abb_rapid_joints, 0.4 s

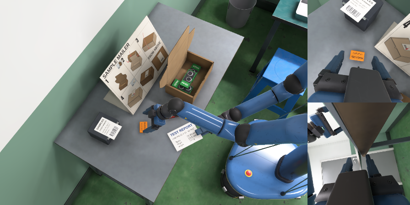R joints -48 12 52 160 -27 -71, 461 257 804, 55 84 0, 0 1 -100, 43. L joints 7 26 78 -15 -69 25, 703 351 875, 53 32 -79, 52 -86 0, 86. Torso joints 654. Base. Camera 375 766 2180, 24 -36 -90, -87 -50 -3
T_ROB_R: MoveAbsJ [-47.8,12.5,52.4,159.6,-26.9,-71.4], vmax, fine, tool0;
T_ROB_R: g_MoveTo 42.5;
T_ROB_L: MoveAbsJ [7.4,25.9,78.4,-15.2,-69.0,24.7], vmax, fine, tool0;
T_ROB_L: g_MoveTo 86.4;
Set_torso [654.4];
Set_base [0.0,0.0,0.0];

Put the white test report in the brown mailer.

T_ROB_R: MoveAbsJ [-47.8,12.5,52.3,159.5,-26.8,-71.3], vmax, fine, tool0;
T_ROB_R: g_MoveTo 5.1;
